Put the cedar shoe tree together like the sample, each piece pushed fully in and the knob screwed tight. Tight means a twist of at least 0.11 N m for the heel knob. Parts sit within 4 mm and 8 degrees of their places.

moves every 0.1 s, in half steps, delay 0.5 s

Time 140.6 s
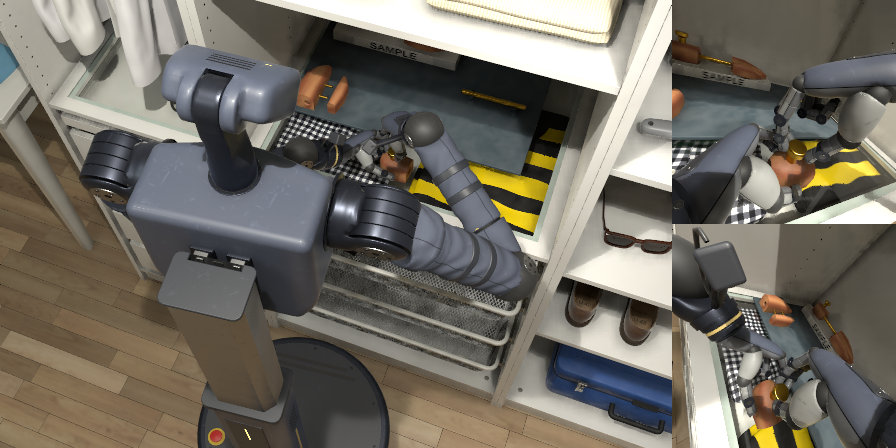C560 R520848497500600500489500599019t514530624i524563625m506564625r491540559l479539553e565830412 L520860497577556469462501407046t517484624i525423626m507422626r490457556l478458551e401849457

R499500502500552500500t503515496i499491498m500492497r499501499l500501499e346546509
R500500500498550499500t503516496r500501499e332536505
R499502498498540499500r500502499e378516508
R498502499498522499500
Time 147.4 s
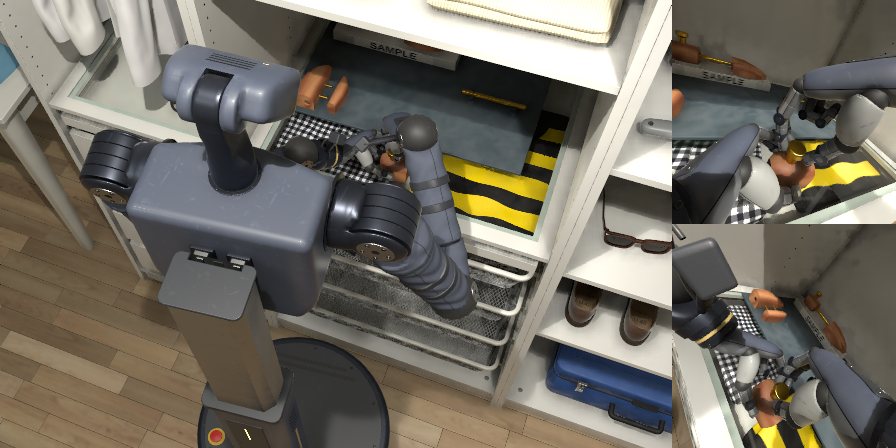C560 R519848497500600500493500600018t511531624i524563625m506565625r490540562l479539556e540845411 L520860497577556469462501407046t516484624i524423625m507422626r490457556l478458551e401849457

Rt515525491r500501498
R502500501t515524492i497491497m500486495l500501499
Rt514523492m500487495r499501499l500501499
Rt514522493i498491497m500488495
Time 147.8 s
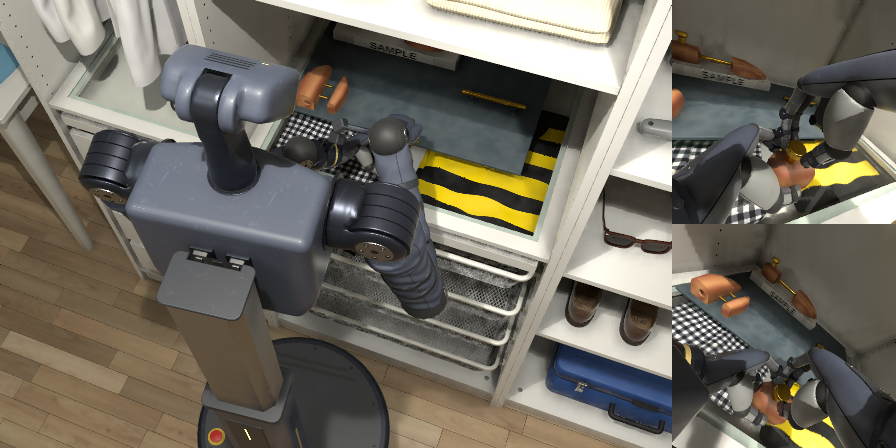C560 R519848497500600500533500594017t506532623i525561624m506565625r490540559l479539553e530849413 L520860497577556469462501407046t515484624i524423625m507422626r490457556l478458551e401849457

Rt514521493r500501499l500501499
Rr500502499
Rt514522492
Rt514524492i497490497
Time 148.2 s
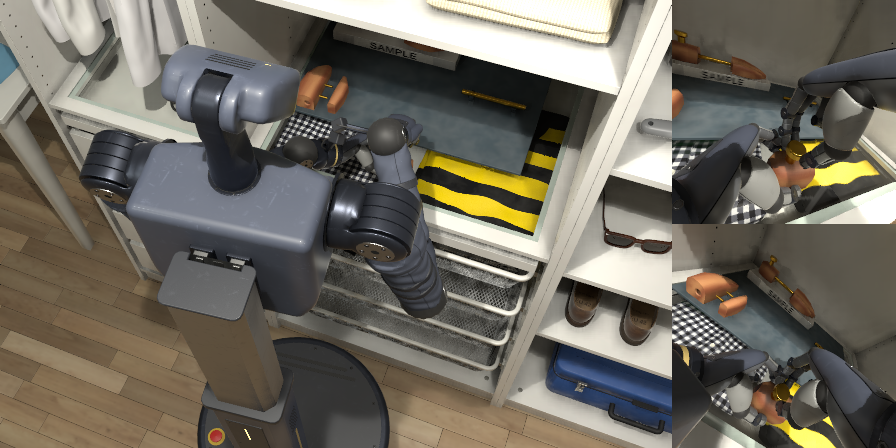C560 R519848497500600501533499594018t509531624i524563625m506565625r490541557l479541552e530848413 L520860497577556469462501408046t515484624i524423625m507422626r490457556l478458551e401849457

Rt509516496i498493498m499492497
Rt502504499i500498499m500498499r500499500
Rt499499500i500501500m500501500
Rt500498500i500502500m500502500
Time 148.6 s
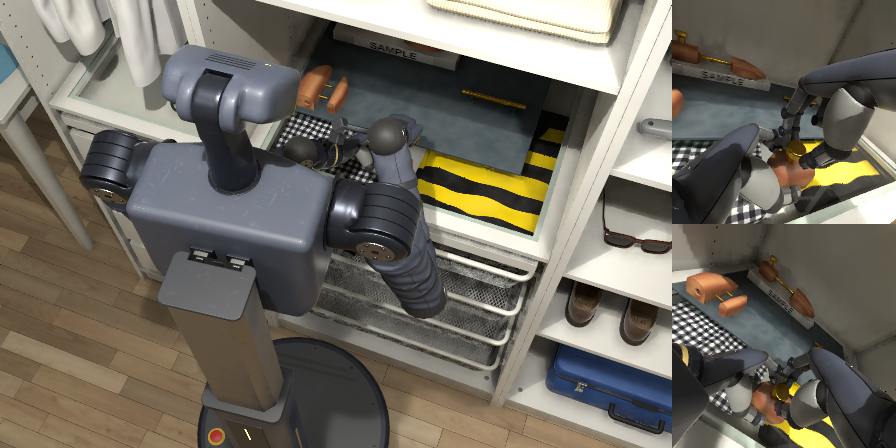C560 R519848497500600500533499594018t510531624i524563625m506565625r490543556l478541551e530848413 L520860497577556469462501408046t515484624i524423625m507422626r490457556l478458551e401849458

Rt500497500i500503500m500503500
Rt501494500i500505500m500505500r500500501l500500501
Rt503494500i500506500m500506500r500499504l500499503
Rt504496500i499504500m500502500r500499503l501497504
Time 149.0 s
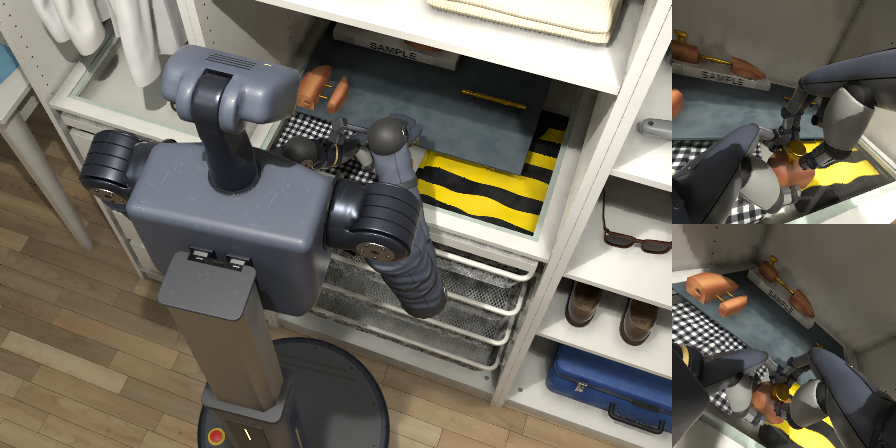C560 R519848497500600500533500594021t510529624i525564625m506566625r490542556l478542551e530848413 L520860497577556469462501408046t515484624i524423625m507422626r490457556l478458551e401849458

Rr500499506l501498505
Rt502500500l500499503
Rr500500504l500500502
Rr500500502l500500502
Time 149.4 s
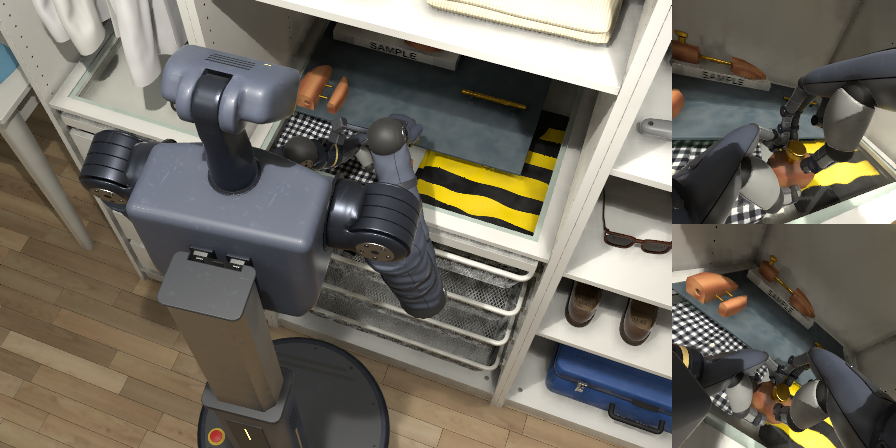C560 R519848497500600500534500594032t511524624i524569625m506571625r490542557l478541552e530848413 L520860497577556469462501407046t515484624i524423625m507422626r490457556l478458551e401849457

Rt501500500r500500502
Rr500500502l501500502
hold
hold
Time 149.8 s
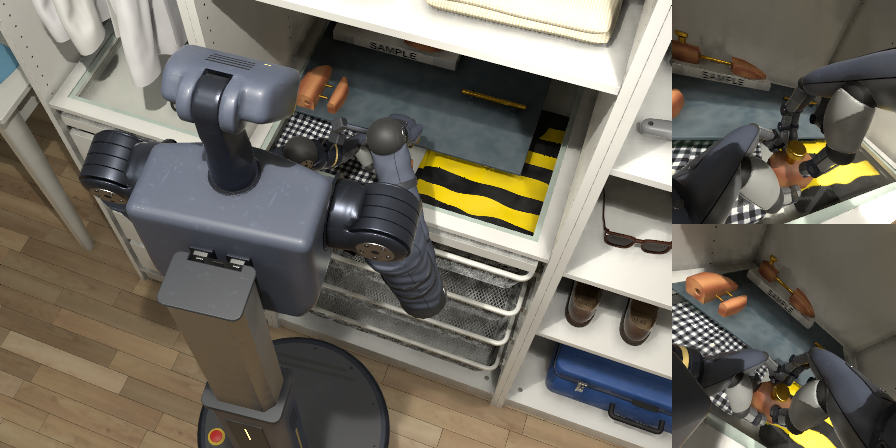C560 R519848497500600500534500594034t514522624i524571625m506571625r490541564l478539557e530848413 L520860497577556469462501407046t515484624i524423625m507422626r490457556l478458551e401849457

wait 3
R501502502
hold
hold
R505474504
R514450510t500503500i500497500m500496500
R534446526t500504500i500496500
R555458540498500501500
R574476554t500502500i500499500m500498499
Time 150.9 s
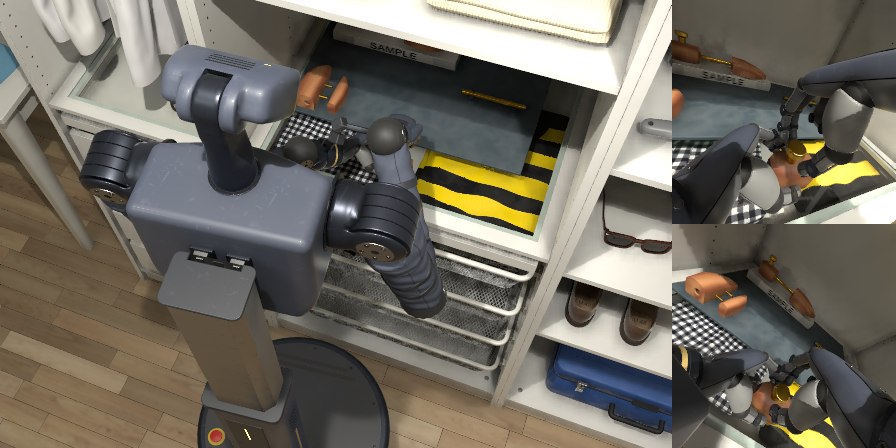C560 R519848497500600500534500594034t515522624i524571625m506571625r490541566l479539559e530848413 L520860497577556469462501407046t515484624i524423625m507422626r490457556l478458551e401849457

R587492561500502500500t501509498i500496499m500495498r500500498l500501499
R592500565t500501500i500499500m500499500r500499500l500500501
R591500567500502500500t500506499i500497500m500497500r500500499l500500499
R591502567t500499501i500501501m500501501r500500501l500500501
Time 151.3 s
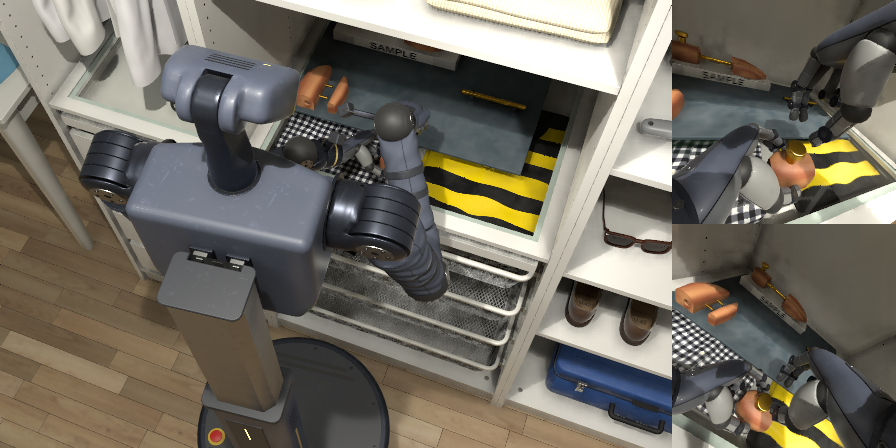C560 R528837503500600500534500594027t515526624i524567625m506567625r490541566l479539559e533846425 L520860497577556469462501407046t515484624i524424625m507422626r490457556l478458551e401849457

R591502567501502498500t500497501m500502501
R591502567i500502500
R588504564502502499500
R582516558
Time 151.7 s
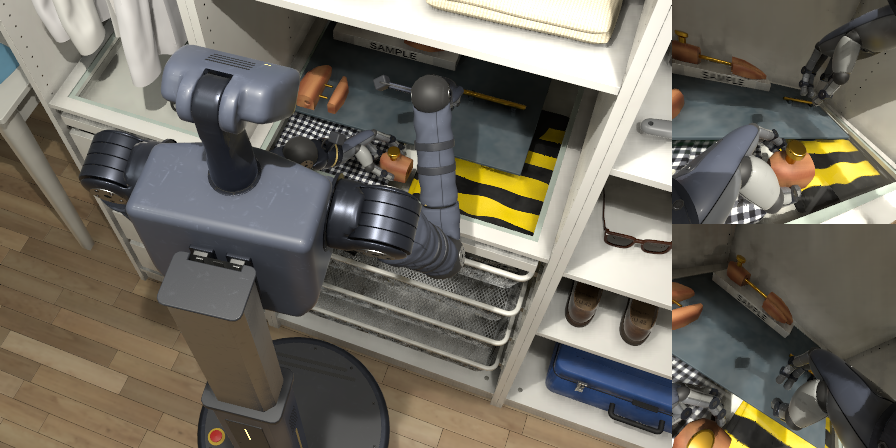C560 R545837515499600499535501594020t515530623i524565625m506565625r490540565l479539559e541841433 L520860497577556469462501407046t515484624i524423625m507422626r490457556l478458551e401849457

R570532553502502501500
R555550540
R540562530
R528564520
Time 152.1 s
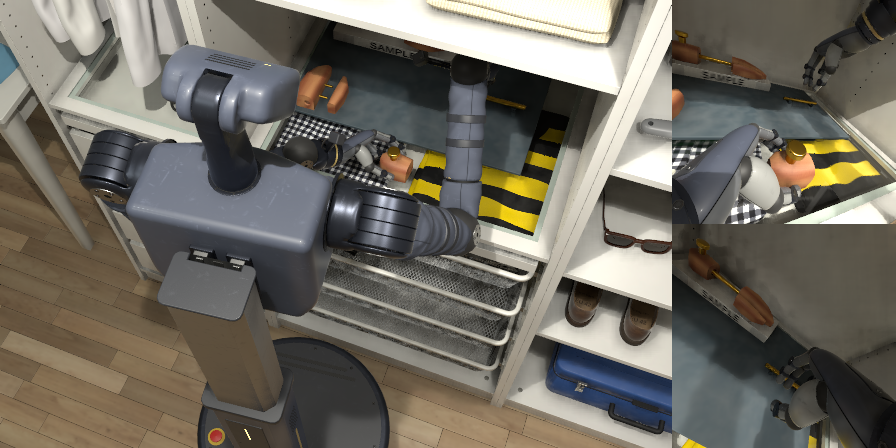C560 R564837529499600499536501593024t515528624i524567625m506567626r490541566l479539560e548833442 L520860497577556469462501407046t516484624i524424625m507422626r490457556l478458551e401849457

R519556514
R510534507
hold
R499502502501500498500
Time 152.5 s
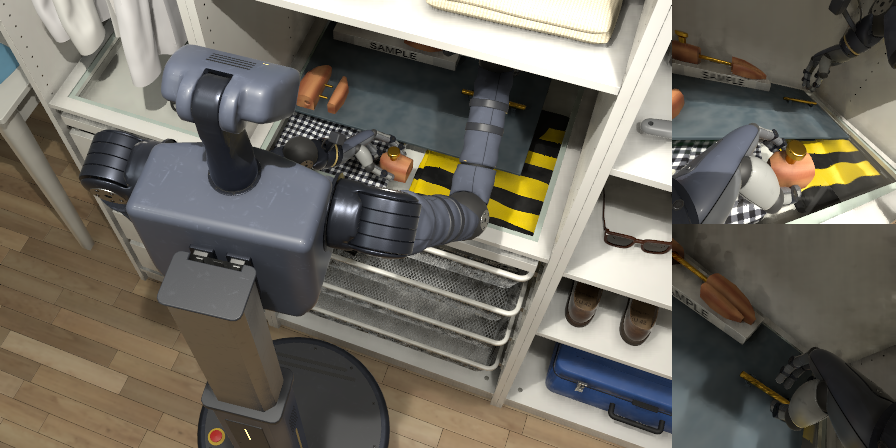C560 R577848538499600499536501593025t515527624i524567625m506567626r490541566l479539560e550830445 L520860497577556469462501407046t516484624i524423625m507422626r490457556l478458551e401849457

hold
hold
hold
R499512502500502500500t500505500i500496500m500494500
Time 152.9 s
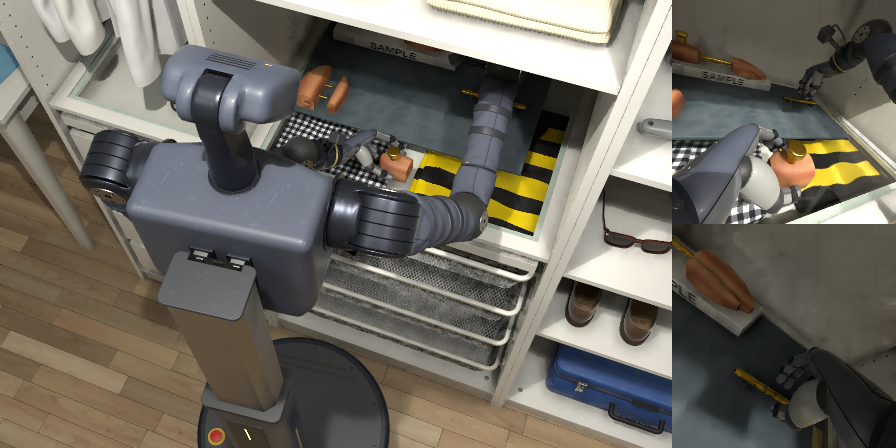C560 R579853540499600500536501593025t515527624i524567625m506567626r490541566l479539560e550830445 L520860497577556469462501407046t516484624i524423625m507422626r490457556l478458551e401849457

R499526504
R499530504t500505500i500496500m500494499
R501526502t500504500i500496500m500494499
R500516500t500504500i500496500m500495500
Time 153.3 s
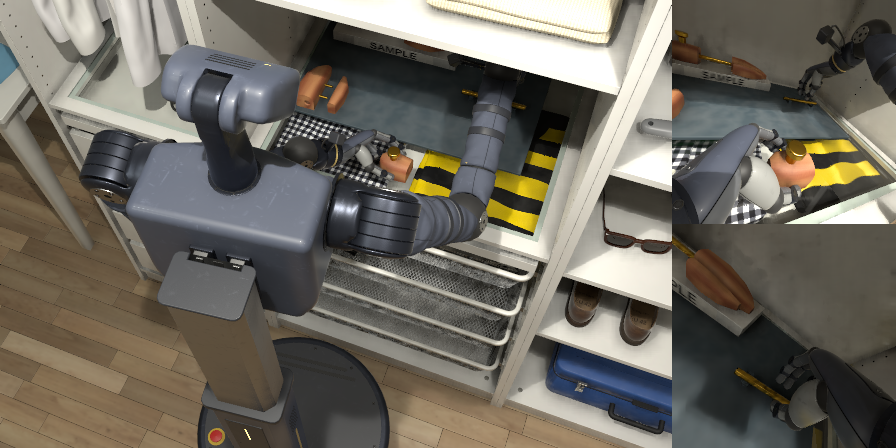C560 R579853540500600500536500593025t515527624i524567625m506567626r490541566l479539560e550830445 L520860497577556469462501407046t516484624i524423625m507422626r490457556l478458551e401849457

R500508500t500504500i500496500m500496500
Rt500499500i500495500m500501500
Ri500495500
Rt500504499i500499500m500497499
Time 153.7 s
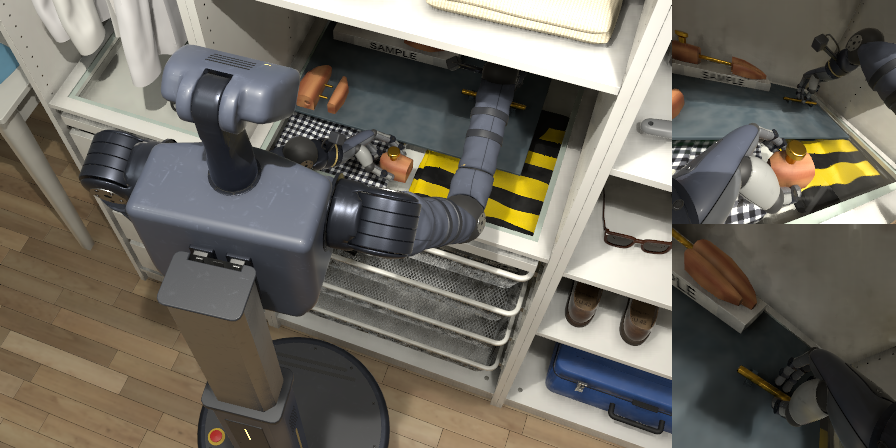C560 R579859540500600500537500593013t515533624i524562625m506559625r490541566l479539560e549831444 L520860497577556469462501407046t516484624i524423625m507422626r490457556l478458551e401849457

Rt500511497i499497498m500493498r500500498l500500498
Rt501516495i498494497m499491496r500500497
Rt501516495i498492497m499491496l501500497
R501496498r500500497
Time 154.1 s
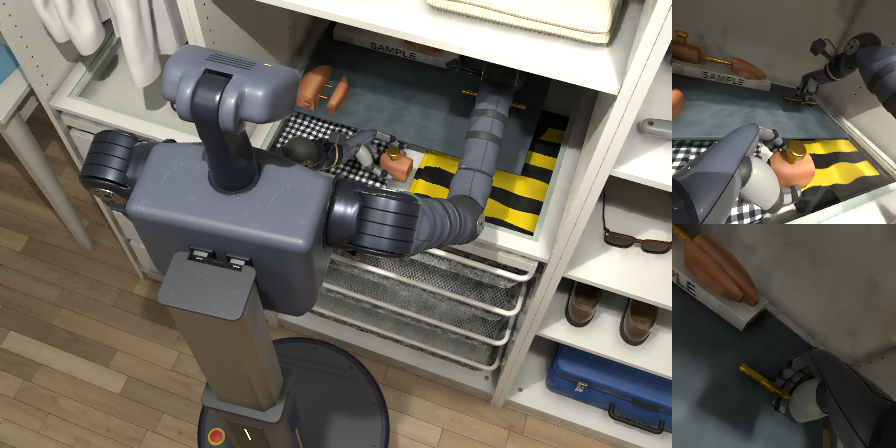C560 R579859540500600500537500593010t515533625i524558626m506559626r490541566l479539560e549832444 L520860497577556469462501407046t516484624i524424625m507422626r490457556l478458551e401849457

R495480488t502515495r500500497l501501497
R487466472i499493497r500500497
R474472445500502500500r500500497l500500498
R464488421r500500497l500500498
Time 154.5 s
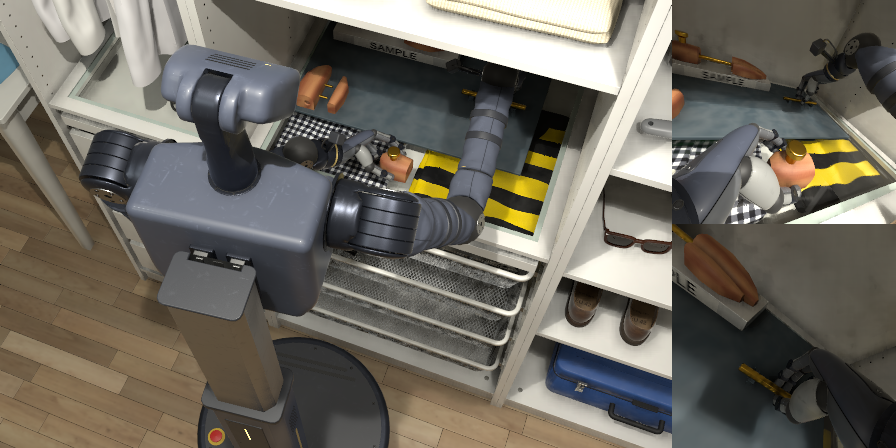C560 R579860540500600500537500593007t515536624i523558625m506558625r490541563l479539558e549832444 L520860497577556469462501407046t516484624i524423625m507422626r490457556l478458551e401849457

R457500407500504500500
R454506404t501515495r500501498l500501498
R452508404498502499500e474532416
R454508404498502499500
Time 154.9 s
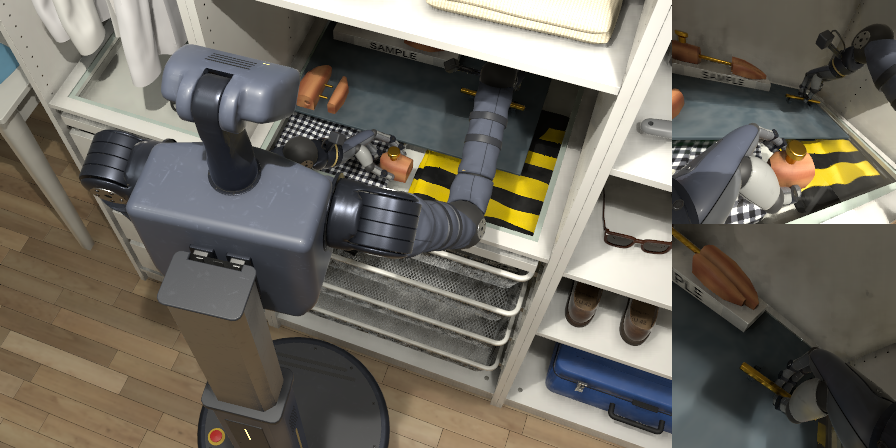C560 R575854534500600500538500593006t515536624i523558625m506557626r490541560l479540554e549834439 L520860497577556469462501407046t516484624i524424625m507422626r490457556l478458551e401849457

R453510406498502501500i499494498r499501499l500501499
R453510406498502501500
R456510411
R460514418498502499500
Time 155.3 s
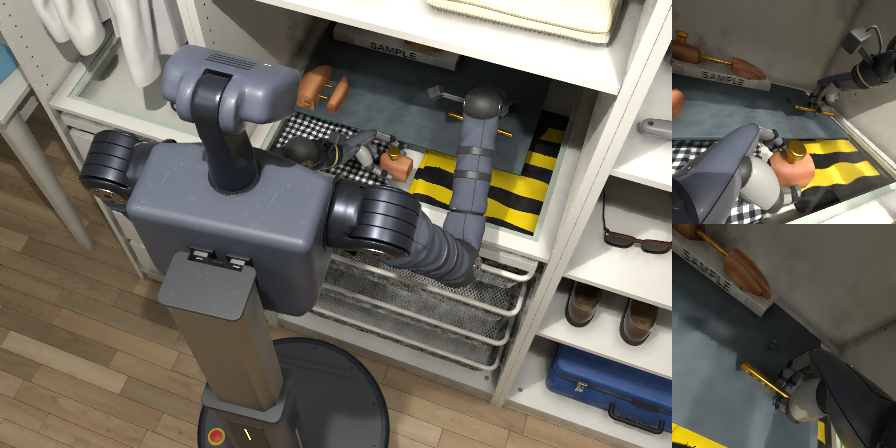C560 R566855514501600501540499592006t515536624i523557625m506557625r491541557l479541552e545842421 L520860497577556469462501407046t516484624i524424625m507422626r490457556l478458551e401849457

R470518436
R478518452498502501500
R488512476
R496506493
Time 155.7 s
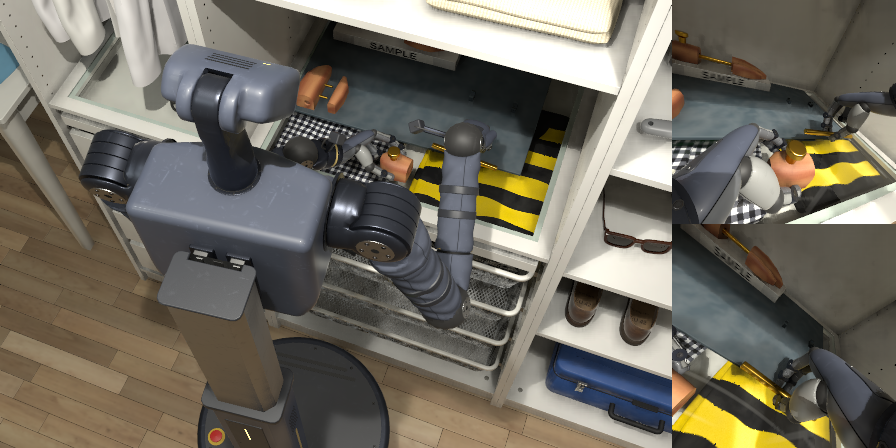C560 R556856494501600500541500591006t515536624i523558625m506557625r490542556l478542551e538846402 L520860497577556469462501407046t516484624i524423625m507422626r490457556l478458551e401849457

hold
hold
hold
hold
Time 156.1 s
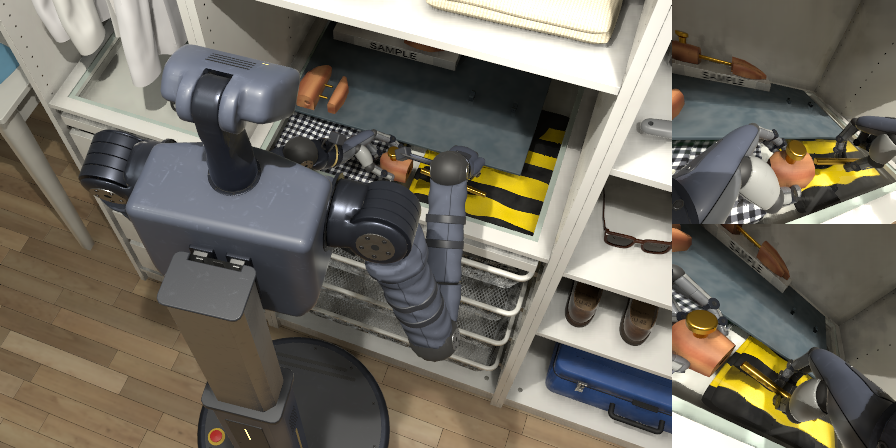C560 R550860483500600499542500591006t515536624i523558625m506557625r490542556l478542551e533846390 L520860497577556469462501407046t516484624i524423625m507422626r490457556l478458551e401849457

hold
R490500506501498498500
R478500511501494498500
R476500512
R478500511498496499500
R483500510
R483500508
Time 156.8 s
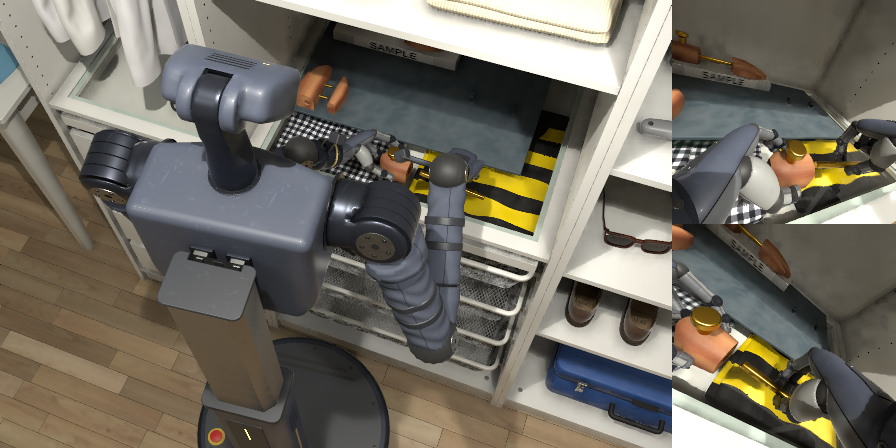C560 R550860483501600499542501591006t515536624i523558625m506557625r490542556l478542551e533846390 L520860497577556469462501407046t516484624i524423625m507422626r490457556l478458551e401849457

R481500509
R476500512
R473500515
R473500513
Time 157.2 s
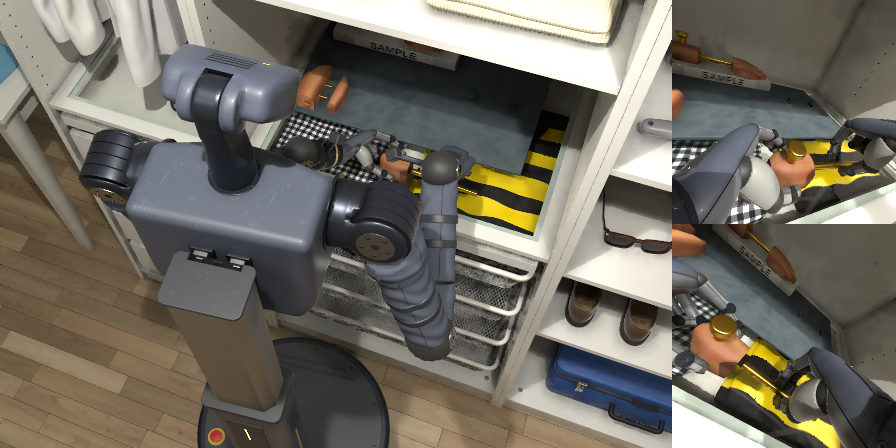C560 R545860485502600499539501592006t515536624i523558625m506557625r490542556l478542551e532847392 L520860497577556469462501407046t516484624i524423625m507422626r490457556l478458551e401849457

R483500508t500515495i499495499m500491496r500501499
hold
hold
hold
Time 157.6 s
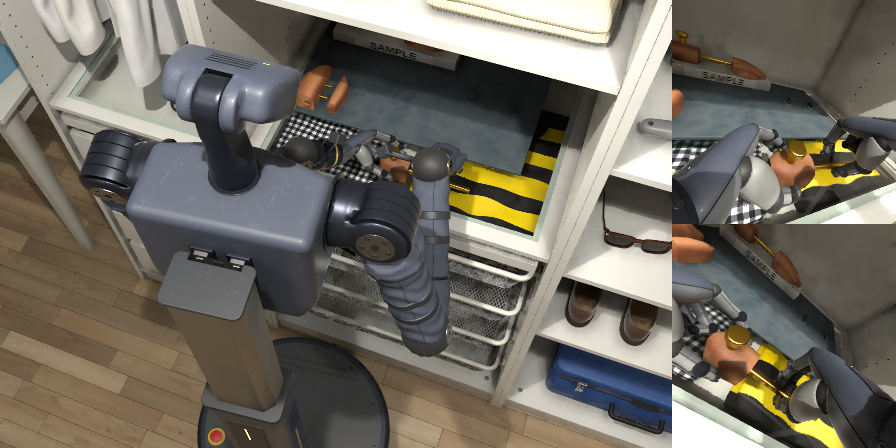C560 R541860487502600498539501592006t515536624i523558625m506557625r490542556l478542551e529848395 L520860497577556469462501407046t516484624i524423625m507422626r490457556l478458551e401849457

Lt503462488i498520495
hold
hold
Rt501507498i500497499m499495498
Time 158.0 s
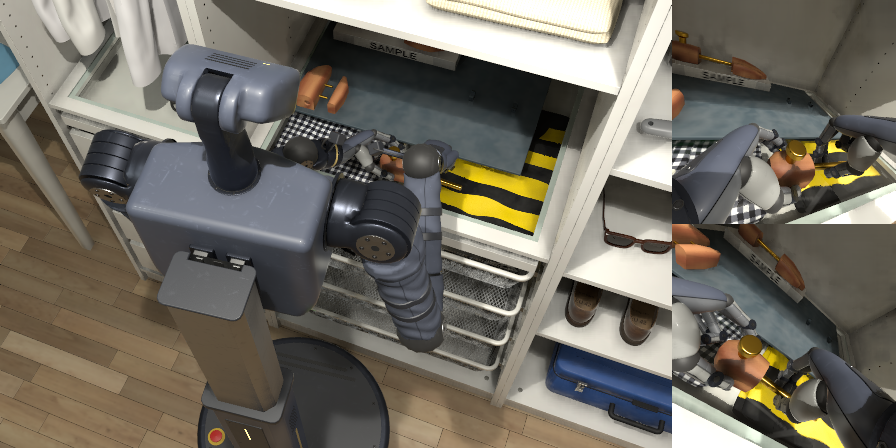C560 R538860488502600498539501592006t514536624i523558625m507557626r490543556l478542551e528848396 L520860497577556469462501407046t516484624i524423625m507422626r490457556l478458551e401849457

Rt500499500i500499500m500499500
Rt500499500i500502500m500501500
Rt500498500i500503500m500503500
Rt500497500i500504500m500504500
Rt500493500i500507500m500508500r500499502l500499501
Rt501494500i500505500r500497503l500499503
Rm500504499r500498506l500499503
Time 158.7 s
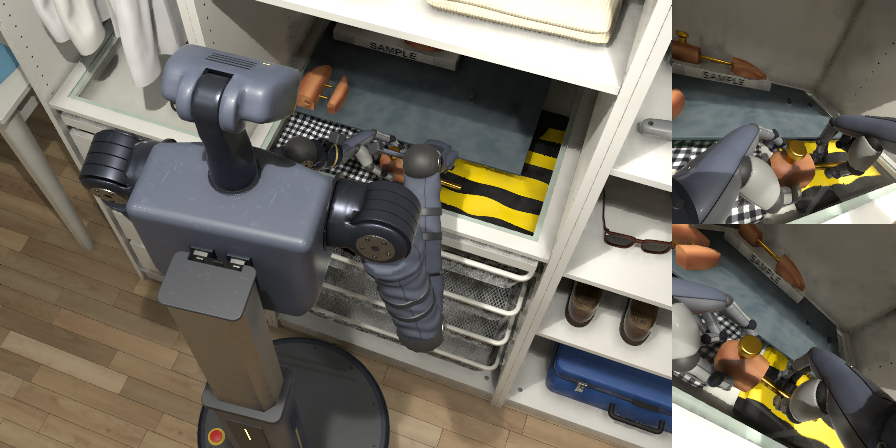C560 R538860489502600498539501592008t514535624i523558626m507558626r490543556l478542551e528848396 L519860497577556469463501407046t516484624i525424625m507422626r490457556l478458551e401849457

Rr500499504l501499506
hold
R499488502r500500502l501499504
R499464504500498500500r500500502
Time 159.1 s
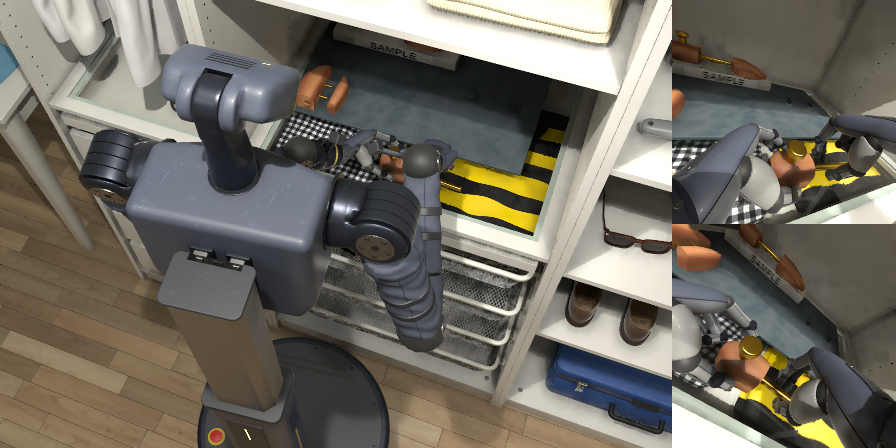C560 R538860489502600498539501592020t514530624i523565626m507564626r490542557l478541552e528848396 L520860497577556469463501407046t516484624i525424625m507422625r490457556l478458551e401849457

R496442505500496500500r500500502
R496430505500496500500r500500502l500500501
R491426510500492500500t500492500i500508500m500508500r500500502
R484426519500486500500t500484500i500517500m500516500r500500502
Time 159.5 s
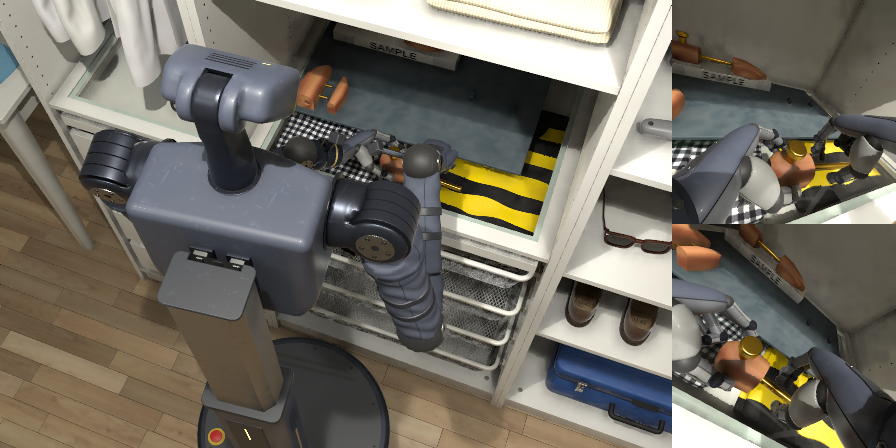C560 R538859489502600498539501592024t515527624i523566626m507566625r490540562l479540558e528848397 L520860497577556469463501407046t516484624i525424625m507422625r490457556l478458551e401849457

R469440537500472500500t500477500i500523500m500523500
R447464558499456502500t500474500i500525500m500525500
R432486574498444501500t501478499i500520499m500524500
R426496581499438502500t500484498
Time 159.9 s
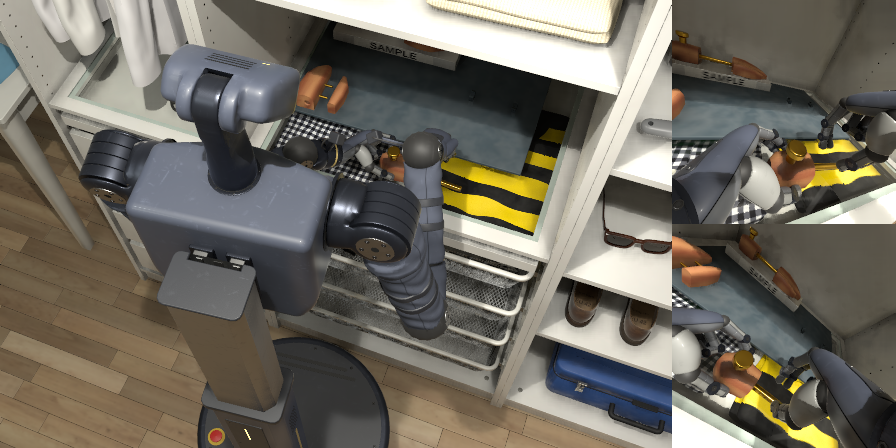C560 R537847490502600499536500593025t515527624i523566626m507567625r490540564l479539559e532848407 L520860497577556469463501407046t516484624i525424625m507422626r490457556l478458551e401849457

R425498583501436502500i500507498
R424500581501436502500e507472572
R424500581501436502500e515464575
R425502583501438502500i500501500e510458577
